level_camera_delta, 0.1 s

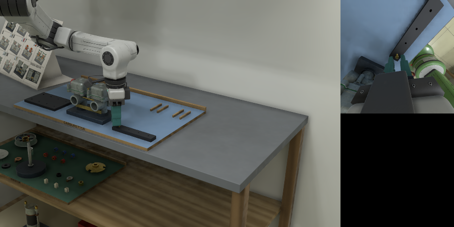R -165 657 1466, 0 100 0, 21 0 -98, 20. Base. Camera 705, 1 39 92, 100 -2 0

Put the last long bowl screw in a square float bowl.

R500500500500500500480 B500500500
